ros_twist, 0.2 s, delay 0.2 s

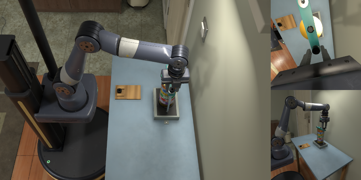R 550 -80 270, 0 0 -100, 100 7 0, 34. Base. Camera 390 -737 1284, 0 54 -84, 100 1 1

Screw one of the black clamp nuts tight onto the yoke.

twist: {linear: {x: -0.002, y: -0.002, z: 0.003}, angular: {x: 0.00, y: 0.00, z: 2.09}}
gripper: {position: 0.034}
cmd_vel: {linear: {x: 0.000, y: 0.000}, angular: {z: 0.00}}
